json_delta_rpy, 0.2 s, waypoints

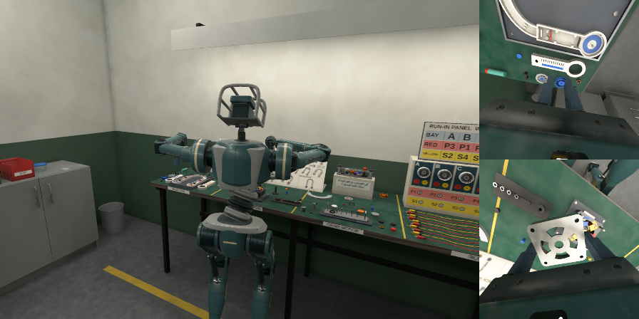R 320 -114 155, 1 1 -100, -47 88 0, 90. L 495 578 129, 10 24 -96, -96 29 -3, 22. Base. Camera -1198 -259 611, 95 21 -23, 22 -98 2

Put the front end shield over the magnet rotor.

{"right": {"position": {"x": -0.7, "y": 21.4, "z": 0.0}, "rotation": {"roll": 0.0, "pitch": 0.0, "yaw": 10.0}, "grip": 0.71}, "left": {"position": {"x": -0.1, "y": 0.2, "z": -0.1}}}
